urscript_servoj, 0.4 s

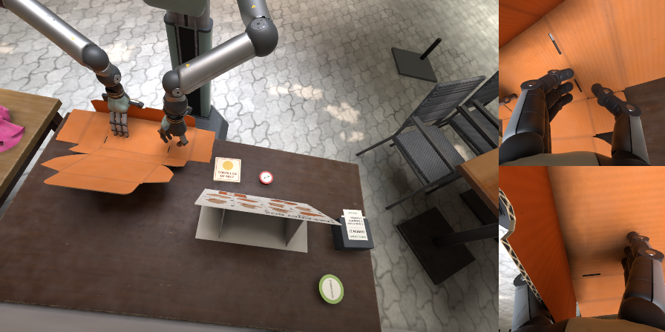R joints 80 31 -108 105 -69 -17 161, 456 -138 13, 5 0 -100, 100 3 5, 126, tips 0 -76 145, 23 74 146, 0 74 146, -23 74 147. L joints 89 24 -112 89 -61 3 38, 537 91 54, -1 -13 -99, 45 88 -13, 28, tips 0 24 145, 23 -21 147, 0 -21 147, -23 -22 147. Torso joints 756. Base. Camera 1052 326 883, -48 9 -87, -12 98 16
servoj([1.3946, 0.5474, -1.8889, 1.8287, -1.1963, -0.2967, 2.8022]) # right
rq_move(0) # right
set_thumb([0.000, -0.076, 0.145]) # right
set_index([0.023, 0.074, 0.146]) # right
set_middle([0.000, 0.074, 0.146]) # right
set_ring([-0.023, 0.074, 0.147]) # right
servoj([1.5459, 0.4249, -1.9529, 1.5515, -1.0626, 0.0544, 0.6617]) # left
rq_move(199) # left
set_thumb([0.000, 0.024, 0.145]) # left
set_index([0.023, -0.021, 0.147]) # left
set_middle([0.000, -0.021, 0.147]) # left
set_ring([-0.023, -0.022, 0.147]) # left
set_torso([0.756])
set_base([0.000, 0.000, 0.0000])

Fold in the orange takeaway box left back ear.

servoj([1.3812, 0.5263, -1.8929, 1.7668, -1.1977, -0.2420, 2.7624]) # right
set_thumb([0.000, -0.075, 0.145]) # right
set_index([0.023, 0.071, 0.148]) # right
set_middle([0.000, 0.071, 0.147]) # right
set_ring([-0.023, 0.072, 0.148]) # right
servoj([1.5005, 0.7189, -1.9217, 1.5930, -0.9089, 0.1803, 0.6106]) # left
rq_move(228) # left
set_thumb([0.000, 0.016, 0.145]) # left
set_index([0.023, -0.013, 0.147]) # left
set_middle([0.000, -0.014, 0.147]) # left
set_ring([-0.023, -0.014, 0.147]) # left
set_torso([0.755])
set_base([0.000, 0.000, -0.0001])
